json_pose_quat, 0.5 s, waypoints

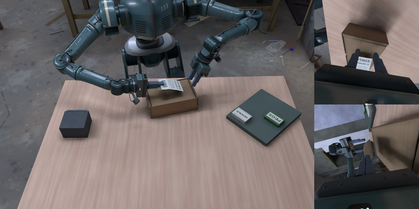R 402 -28 930, -1 99 -17, -1 -17 -99, 0. L 403 126 919, 0 -41 -91, 100 1 0, 40. Base. Camera 1448 -194 1896, -69 9 -72, 20 98 -6
{"right": {"position": [0.402, -0.028, 0.930], "rotation": [0.646, -0.763, -0.002, 0.008], "gripper": 0.000}, "left": {"position": [0.403, 0.126, 0.919], "rotation": [0.146, 0.689, 0.695, -0.147], "gripper": 0.040}, "base": [0.000, 0.000, 0.000]}

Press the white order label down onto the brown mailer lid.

{"right": {"position": [0.399, -0.028, 0.907], "rotation": [0.605, -0.796, 0.007, 0.001]}, "left": {"position": [0.401, 0.116, 0.915]}}
